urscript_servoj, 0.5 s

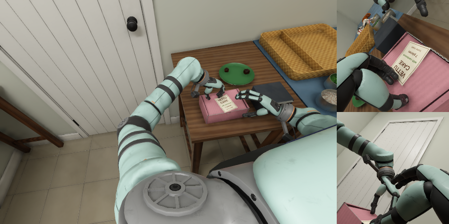R joints -10 43 -34 126 40 9 -10, 338 -98 125, 55 64 -53, 49 25 83, 70, tips 13 -2 105, 18 81 105, 4 81 105. L joints 54 21 -51 79 100 -75 -26, 454 -52 76, 2 -8 -100, 12 99 -8, 29, tips 13 -19 104, 17 -61 105, 4 -60 105. Torso joints 289. Base. Camera 50 226 614, 59 -11 -80, -30 -95 -9
servoj([-0.1682, 0.7556, -0.6011, 2.1946, 0.6989, 0.1655, -0.1703]) # right
rq_move(34) # right
set_thumb([0.013, -0.002, 0.105]) # right
set_index([0.018, 0.081, 0.105]) # right
set_middle([0.004, 0.081, 0.105]) # right
servoj([0.9499, 0.3596, -0.8847, 1.3797, 1.7399, -1.3033, -0.4583]) # left
rq_move(162) # left
set_thumb([0.013, -0.019, 0.104]) # left
set_index([0.017, -0.061, 0.105]) # left
set_middle([0.004, -0.060, 0.105]) # left
set_torso([0.289])
set_base([0.000, 0.000, 0.0000])

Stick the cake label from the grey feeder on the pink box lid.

servoj([-0.0048, 0.8736, -0.5909, 2.2671, 0.8160, -0.2540, -0.0525]) # right
set_thumb([0.013, -0.001, 0.105]) # right
servoj([0.9448, 0.3563, -0.8834, 1.3711, 1.7398, -1.2993, -0.4708]) # left
rq_move(155) # left
set_thumb([0.013, -0.017, 0.104]) # left
set_middle([0.004, -0.061, 0.106]) # left
set_base([0.000, 0.000, -0.0001])
